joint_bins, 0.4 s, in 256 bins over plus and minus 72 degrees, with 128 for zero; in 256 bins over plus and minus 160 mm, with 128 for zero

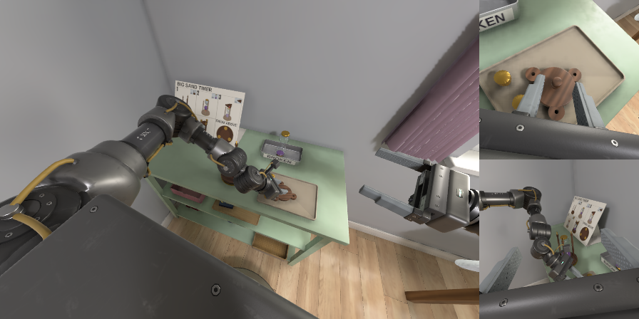R joints 33 45 -7 137 -54 10 -99, 427 -134 1184, 25 97 -7, 97 -24 8, 110. L joints 80 27 -118 117 -11 -48 -78, 511 33 879, 55 -51 -66, -67 -74 0, 40. Torso joints 758. Camera 121 34 1451, 59 29 -75, 44 -90 0

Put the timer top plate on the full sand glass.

128 128 128 128 128 128 128 255 126 127 128 125 130 129 125 93 128
